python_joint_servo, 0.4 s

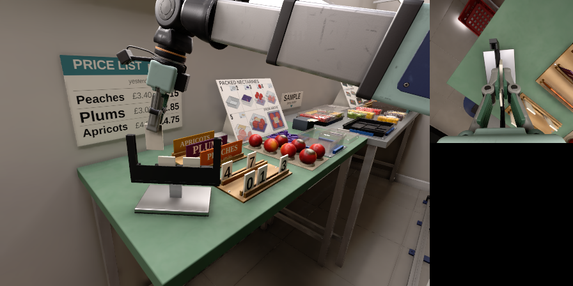R joints 83 103 100 92 9 -88 -31, 170 -682 194, 18 -22 -96, -78 -62 0, 4. Torso joints 639. Base. Camera 423 -257 321, -69 -64 -33, -69 72 3
arm.servo_j([1.446, 1.793, 0.100, 0.092, 0.149, -1.544, -0.533])
arm.gripper.move(0.004)
torso.move(0.639)
base.move(0.000, 0.000, 0.000)

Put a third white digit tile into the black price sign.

arm.servo_j([1.424, 1.774, 0.103, 0.096, 0.155, -1.529, -0.560])
arm.gripper.move(0.000)
